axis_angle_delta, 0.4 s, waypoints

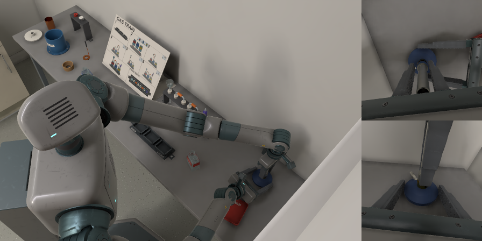R 732 136 866, 81 42 -42, 46 -89 0, 89. L 738 137 909, 0 0 -100, -85 -53 0, 37. Base. Camera 251 -471 2207, 10 58 -81, 99 -16 1

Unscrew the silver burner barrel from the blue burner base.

right position: -0.1 0.0 -0.1; rotation: -0.32 0.92 0.24 0.3; gripper: 7.9
left position: -0.1 0.0 0.0; rotation: 0.00 0.00 -1.00 44.6
base: 0.0 0.0 0.0
